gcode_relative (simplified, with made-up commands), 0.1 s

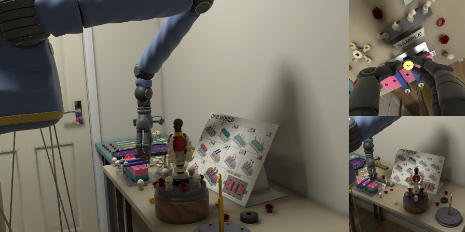R 516 59 106, -2 -2 -100, -53 -85 3, 26, tips 0 -25 177, 15 23 178, -15 23 178. Base. Camera 53 -1442 505, 37 92 -15, 92 -38 -5

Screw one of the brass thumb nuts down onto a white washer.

G91 G1 X-0.5 Y0.3 Z0.0 A0.3 B-0.1 C10.9 S25.8
